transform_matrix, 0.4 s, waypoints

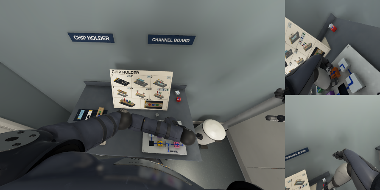R 377 -393 411, 51 72 -47, 86 -47 22, 96, tips 15 -12 123, 21 106 124, 4 106 125, -13 107 122, -28 104 102. L 362 -105 29, -5 29 -95, -99 -15 1, 14, tips 15 -26 124, 15 -65 126, 7 -45 62, -10 -43 56, -22 -42 51. Base. Head 12 54. Camera 121 14 698, 57 12 -81, 21 -98 0
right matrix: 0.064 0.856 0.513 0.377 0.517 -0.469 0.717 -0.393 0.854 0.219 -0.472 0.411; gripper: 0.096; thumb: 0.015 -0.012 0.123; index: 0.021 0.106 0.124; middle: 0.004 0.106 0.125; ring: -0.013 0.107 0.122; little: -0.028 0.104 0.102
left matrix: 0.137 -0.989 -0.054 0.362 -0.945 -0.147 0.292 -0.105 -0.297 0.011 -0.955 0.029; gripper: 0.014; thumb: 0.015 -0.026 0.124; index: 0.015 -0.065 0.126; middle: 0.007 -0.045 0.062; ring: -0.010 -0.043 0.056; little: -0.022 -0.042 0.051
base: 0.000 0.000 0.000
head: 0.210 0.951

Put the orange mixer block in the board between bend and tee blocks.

right matrix: 0.064 0.856 0.513 0.377 0.517 -0.468 0.717 -0.392 0.854 0.219 -0.472 0.411
left matrix: 0.138 -0.989 -0.053 0.362 -0.945 -0.148 0.291 -0.105 -0.296 0.010 -0.955 0.027; gripper: 0.020; thumb: 0.015 -0.021 0.124; index: 0.015 -0.070 0.126; ring: -0.011 -0.043 0.055; little: -0.021 -0.041 0.051
head: 0.209 0.949
